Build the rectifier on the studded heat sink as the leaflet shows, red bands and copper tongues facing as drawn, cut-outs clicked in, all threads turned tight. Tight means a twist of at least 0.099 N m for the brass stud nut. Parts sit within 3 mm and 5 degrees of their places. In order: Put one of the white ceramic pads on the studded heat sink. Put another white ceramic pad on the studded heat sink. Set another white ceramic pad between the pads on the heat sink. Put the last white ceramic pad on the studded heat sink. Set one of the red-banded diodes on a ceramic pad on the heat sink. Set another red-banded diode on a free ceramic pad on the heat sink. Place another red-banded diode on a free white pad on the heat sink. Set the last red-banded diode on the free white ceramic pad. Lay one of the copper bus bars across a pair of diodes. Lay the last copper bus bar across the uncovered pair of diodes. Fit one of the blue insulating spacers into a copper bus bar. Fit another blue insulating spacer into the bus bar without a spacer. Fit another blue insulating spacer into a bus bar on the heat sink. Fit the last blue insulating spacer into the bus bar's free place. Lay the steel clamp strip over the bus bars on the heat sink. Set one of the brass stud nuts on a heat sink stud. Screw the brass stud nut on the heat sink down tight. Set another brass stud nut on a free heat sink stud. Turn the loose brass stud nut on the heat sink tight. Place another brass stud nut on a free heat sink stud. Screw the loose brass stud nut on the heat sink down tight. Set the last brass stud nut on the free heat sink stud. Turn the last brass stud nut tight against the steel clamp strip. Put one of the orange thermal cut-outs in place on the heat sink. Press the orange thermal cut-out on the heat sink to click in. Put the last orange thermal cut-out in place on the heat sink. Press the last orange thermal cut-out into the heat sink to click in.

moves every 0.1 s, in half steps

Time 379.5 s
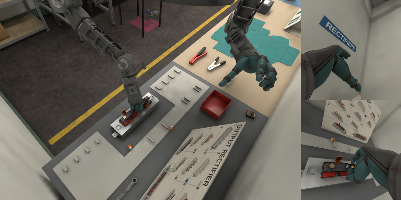C554 R487685373499600500532500405007t518531606i518562608m506544574r490540566e413594444 L560591333434515427458574553096t515512623i521394624m504394625r487393622e610628463

R536500506
R533502529
R521502537
R496502533t505501500
R470500513t501501500
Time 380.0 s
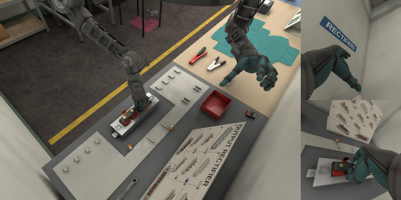C554 R490685380500600500532500405007t518531606i518562608m506544574r490540566e414595446 L561591334434515427459574553096t515512623i521394624m504394625r487393622e610628463

R462498492
R471500473t499500500
R475498460
R486496458
R502496465i498504502
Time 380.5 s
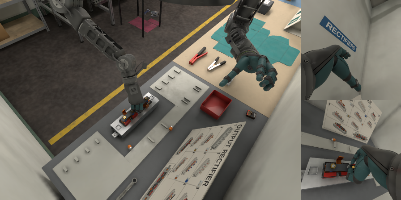C554 R487685374499600500532500405006t518531606i518562608m506544574r490540566e413595444 L560591333434515427458574553096t515512623i521394624m504394625r487393622e610628463

R531500503e513518494
R533502529
R521502537t505500500
R498502533t505500500
R470500513t501500500
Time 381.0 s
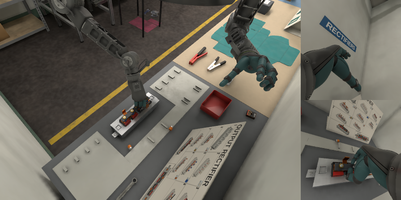C554 R490685380500600500532500405007t518531607i518563608m506544574r490540566e414595446 L561591334434515427459574553096t515512623i521394624m504394625r487393622e610628463

R462498492
R469500473i500499499
R475498460
R486496458
R510496474i499502501
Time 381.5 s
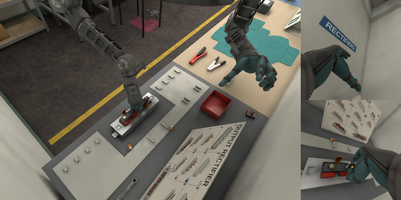C554 R487685373499600500532500405007t518531607i518562607m506544574r490540566e413594444 L560591333434515427458574553096t515512623i521394624m504394625r487393622e610628463

R536502508
R533502529
R521502537t506500500
R498502533t505500500
R470500513t501500500
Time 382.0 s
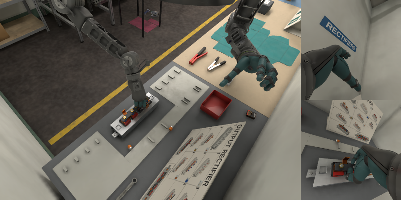C554 R490685380500600500532500405007t518531606i518563608m506544574r490540566e414595446 L561591334434515427459574553096t515512623i521394624m504394625r487393622e610628463

R462498492
R469500475t499500500
R475500460i499499500
R486498458
R505496469i499502501
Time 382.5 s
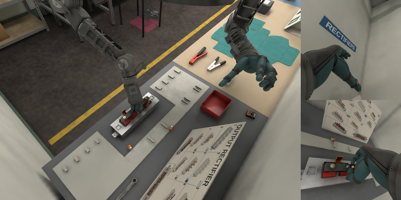C554 R487685373499600500532500405007t518531607i518562608m506544574r490540566e413594444 L560591333434515427458574553096t515512623i521394624m504394625r487393622e610628463

R535500504e513520494
R533502529e507510505
R521502529t506500500e500502510
R498502513t506500500
R477500496t501500500
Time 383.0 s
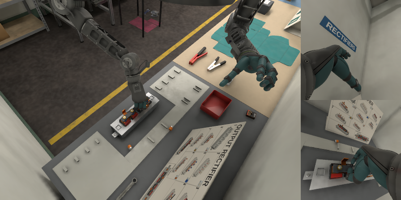C554 R490685377500600500532500405007t519531607i518563608m506544574r490540566e414596444 L561591334434515427459574553096t515512623i521394624m504394625r487393622e610628463

hold
hold
R502500500
hold
hold
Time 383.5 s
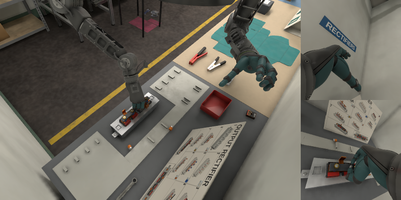C554 R489685377500600500532500405007t518531607i518563608m506544574r490540566e413595444 L560591334434515427459574553096t515512623i521394624m504394625r487393622e610628463

hold
hold
R500490502
R500480500500498500500
R495472493500486500500
R489468486500472500500t499496500i499504500
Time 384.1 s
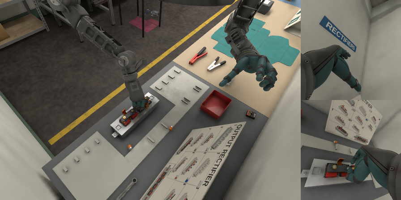C554 R488681376500600500538500408007t518531607i518563608m506544574r490540566e411592443 L561591334434515427459574553096t515512623i521394624m504394625r487393622e610628463

R482478481500462500500
R480492477502460500500
R482500479502468500500
R487498484500480500500
hold
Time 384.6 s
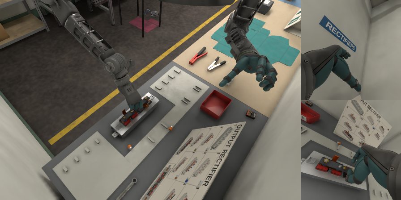C554 R484679371500600500562500421013t517527607i517567608m506544574r490540566e408583437 L560591334434515427459574553096t515512623i521394624m504394625r487393622e610628463

hold
hold
hold
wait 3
R500502502500494498500t500502499i500498499
R502504502500488498500t501504498i501496498m500500498r500500498
